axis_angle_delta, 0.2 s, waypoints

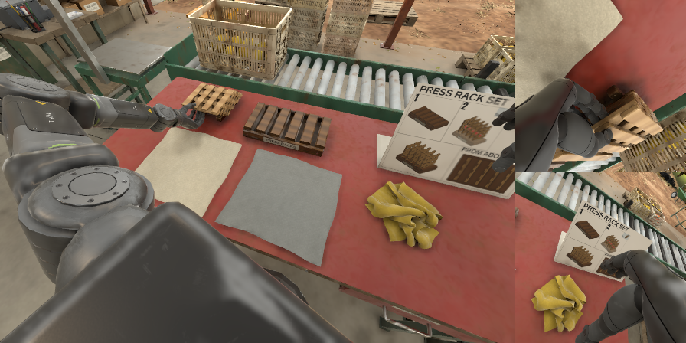R 472 -134 1184, 0 0 -100, 100 0 0, 96, tips 15 -12 123, 21 106 124, 4 106 125, -13 107 122, -28 104 102. L 447 680 892, 96 29 0, 0 0 100, 11, tips 15 -33 123, 22 -57 126, 4 -60 122, -12 -58 121, -28 -59 110. Base. Head 37 54. Camera 55 46 1418, 45 35 -82, 61 -80 -1

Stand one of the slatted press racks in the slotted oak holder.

right position: 0.0 0.0 0.0
left position: -0.1 0.0 0.0; rotation: -0.53 0.84 0.06 0.1; gripper: 0.0; thumb: 0.5 -4.1 -2.1; index: -0.3 3.0 -1.5; middle: 0.0 0.5 -0.1; ring: 0.1 0.7 -0.3; little: 0.0 0.3 -0.1
base: 0.0 0.0 0.0
